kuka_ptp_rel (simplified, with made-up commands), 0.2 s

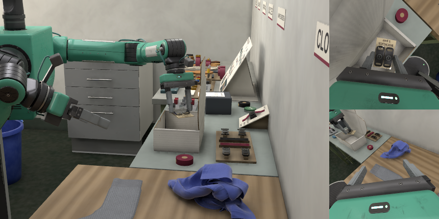R joints -21 49 69 119 -82 88 -34, 386 -572 218, 78 36 -51, 48 -86 14, 110. L joints 86 6 -78 79 -96 81 -2, 627 -135 122, 10 -32 -94, -96 -29 0, 55. Torso joints 522. Base. Camera 512 -1534 513, 4 96 -27, 100 -4 0

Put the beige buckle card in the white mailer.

R: PTP_REL {A1 0.00, A2 0.00, A3 -0.01, A4 0.06, A5 -0.02, A6 -0.01, A7 0.04}
L: PTP_REL {A1 -0.65, A2 -1.21, A3 -0.72, A4 -0.27, A5 -0.89, A6 -0.65, A7 2.16}
L: GRIP(51.1)
